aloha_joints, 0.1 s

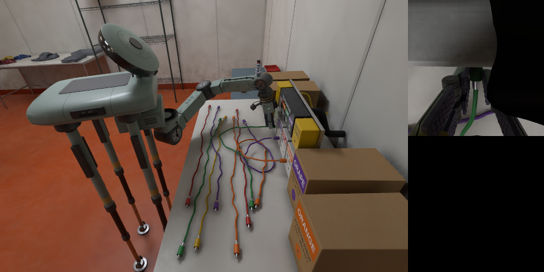R joints -51 104 74 96 -99 -94 -33, 771 -10 69, 21 -5 -98, -27 -96 0, 16. Torso joints 542. Base. Camera 302 -918 682, 9 82 -56, 98 -17 -8
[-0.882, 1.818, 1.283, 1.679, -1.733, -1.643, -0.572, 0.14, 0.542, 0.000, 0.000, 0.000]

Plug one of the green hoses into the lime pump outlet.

[-0.865, 1.807, 1.286, 1.663, -1.693, -1.598, -0.569, 0.00, 0.542, 0.000, 0.000, 0.000]
